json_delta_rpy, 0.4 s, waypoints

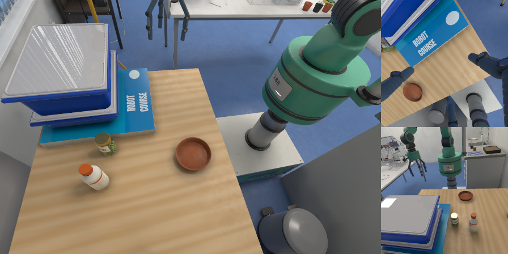R 668 -170 300, 11 14 -98, 12 -98 -12, 128. Camera 746 496 690, -19 -51 -84, -97 21 10

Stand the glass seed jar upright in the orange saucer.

{"arm": {"position": {"x": 24.0, "y": 82.0, "z": -29.2}, "rotation": {"roll": -13.1, "pitch": -9.6, "yaw": 20.1}, "grip": 0.72}}
